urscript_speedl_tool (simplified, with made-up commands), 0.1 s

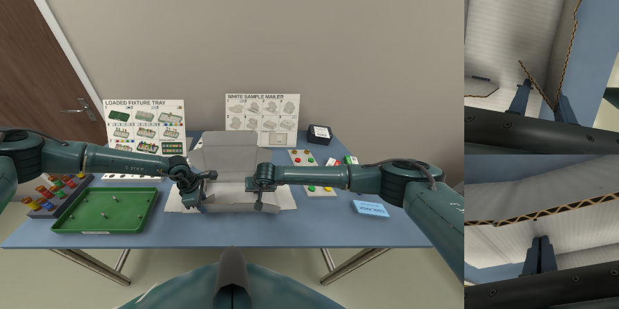R 104 546 409, 0 92 39, -100 0 -1, 3. L -105 525 326, 26 97 1, 2 0 -100, 34. Base. Head 0 40. Camera 563, 0 64 77, 100 0 0

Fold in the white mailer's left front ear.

right: speedl(in_tool([0.000, 0.000, 0.000, 0.00, 0.00, 0.00]), a=5)
right: rq_move(252)
left: speedl(in_tool([0.029, 0.022, 0.010, 0.01, 0.04, -0.01]), a=5)
left: rq_move(191)
set_base([0.000, 0.000, 0.00])
set_head([0.00, 0.00])
